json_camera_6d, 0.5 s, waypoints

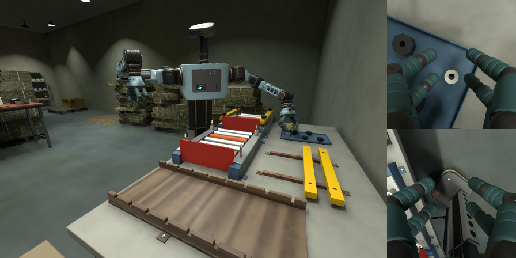R -280 -126 873, 3 96 28, -77 -16 62, 39, tips 19 -28 131, 19 28 131, -19 28 131, -19 -28 131. L 605 -2 1096, -2 97 -23, -99 0 11, 35, tips 19 26 132, 19 -25 131, -19 -25 132, -19 25 131. Base. Camera 379, -3 -96 -28
{"right": {"position": [-0.280, -0.126, 0.873], "rotation": [-0.637, 0.233, -0.735, -0.771, -0.159, 0.617], "gripper": 0.039, "thumb": [0.019, -0.028, 0.131], "index": [0.019, 0.028, 0.131], "middle": [-0.019, 0.028, 0.131], "ring": [-0.019, -0.028, 0.131]}, "left": {"position": [0.605, -0.002, 1.096], "rotation": [-0.104, -0.232, -0.967, -0.994, 0.001, 0.106], "gripper": 0.035, "thumb": [0.019, 0.026, 0.132], "index": [0.019, -0.025, 0.131], "middle": [-0.019, -0.025, 0.132], "ring": [-0.019, 0.025, 0.131]}, "base": [0.000, 0.000, 0.000]}

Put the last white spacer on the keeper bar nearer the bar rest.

{"right": {"position": [-0.280, -0.126, 0.872], "rotation": [-0.637, 0.229, -0.736, -0.771, -0.161, 0.616], "gripper": 0.039, "thumb": [0.019, -0.028, 0.131], "index": [0.019, 0.028, 0.131], "middle": [-0.019, 0.028, 0.131], "ring": [-0.019, -0.028, 0.131]}, "left": {"position": [0.604, 0.019, 1.103], "rotation": [-0.108, -0.233, -0.967, -0.994, -0.003, 0.111], "gripper": 0.015, "thumb": [0.019, 0.014, 0.130], "index": [0.019, -0.012, 0.129], "middle": [-0.019, -0.010, 0.129], "ring": [-0.019, 0.012, 0.129]}, "base": [0.000, 0.000, 0.000]}
